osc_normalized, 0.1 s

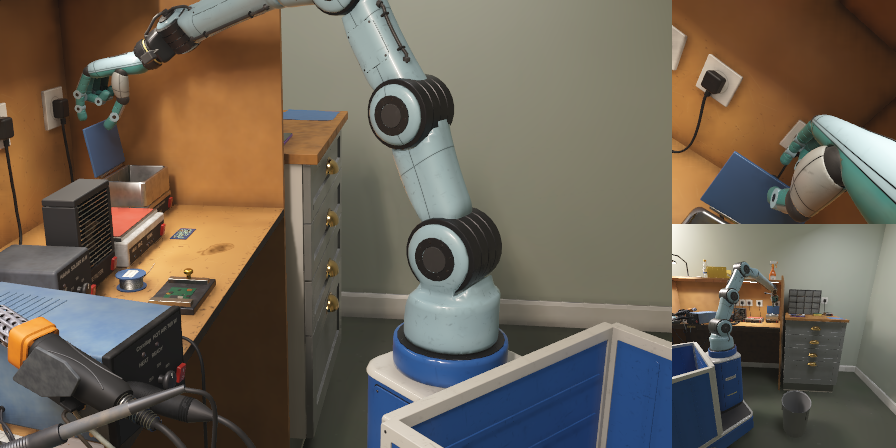R 997 312 997, 22 22 -95, 66 68 31, 22, tips 17 28 148, 18 83 149, 8 52 88, -12 48 79, -25 47 71. Camera -652 951 1282, 76 -59 -29, -61 -79 0

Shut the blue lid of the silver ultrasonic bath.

[-0.002, -0.001, -0.029, -0.016, 0.018, 0.000, 0.62, 0.000, 0.007, 0.000, 0.000, 0.000, 0.000, 0.000, 0.000, 0.000, 0.000, 0.000, 0.000, 0.000, 0.000, 0.000]
